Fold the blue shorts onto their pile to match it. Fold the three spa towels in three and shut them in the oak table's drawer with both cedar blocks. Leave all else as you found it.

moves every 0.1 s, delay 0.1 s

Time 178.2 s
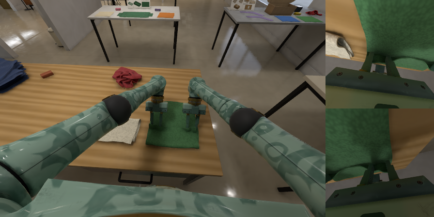C553 R545642322495576435600500492034e569578292 L495641325495576435600500492034e470573300

R503499509505500499500 L498499510505500499500
R502499511508500499503 L499499511507500499503
R503498512510500499500 L500498513509500499500
R503497513510500500500 L501497514510500499500
R502495515511500499500 L501495516511500499500e483507500
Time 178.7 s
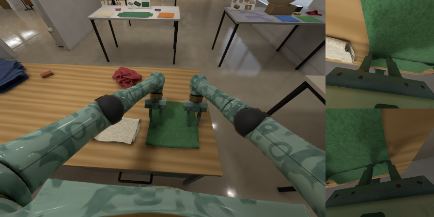C553 R546641328496584446600500492040e574578292 L494641332496584447600500492040e462574301

R501494516513500499500 L501494516513500499500e481508500
R501493517514500499500 L501493518514500498500
R501492518514500499500 L502491518514500498500
R501491518514500499500 L502491519514500499500
R501491519514500499500 L502492519514500499500
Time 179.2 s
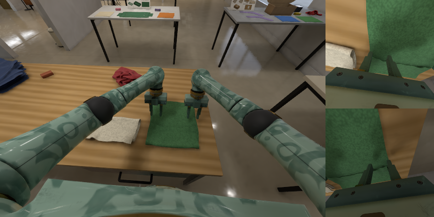C553 R547638337498594466600500492040e579578291 L495637341497594467600500491040e455577301

R501493520514500499500 L502493520514500498500
R501495521514500499500 L502495521514500498500
R500499523514500499500 L502499524514500499500
R500503526514500499500 L503502525514499499500
R501506528513500499500 L503505527514500498500
